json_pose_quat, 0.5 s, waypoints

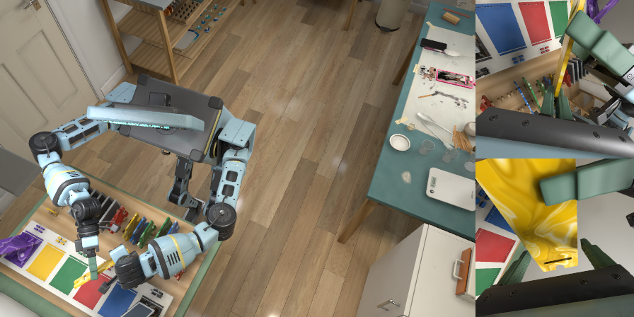R 667 -3 251, 75 43 -50, 22 55 80, 98. L 591 57 255, -22 -56 -80, -46 -67 59, 5. Base. Camera 726 548 1417, -47 -21 -86, -38 92 -1
{"right": {"position": [0.667, -0.003, 0.251], "rotation": [0.326, 0.283, 0.819, 0.378], "gripper": 0.098}, "left": {"position": [0.591, 0.057, 0.255], "rotation": [0.313, 0.913, -0.261, -0.030], "gripper": 0.005}, "base": [0.000, 0.000, 0.000]}

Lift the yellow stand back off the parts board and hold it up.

{"right": {"position": [0.668, -0.002, 0.249], "rotation": [0.326, 0.284, 0.819, 0.377], "gripper": 0.058}, "left": {"position": [0.591, 0.058, 0.254], "rotation": [0.314, 0.912, -0.261, -0.029], "gripper": 0.000}}
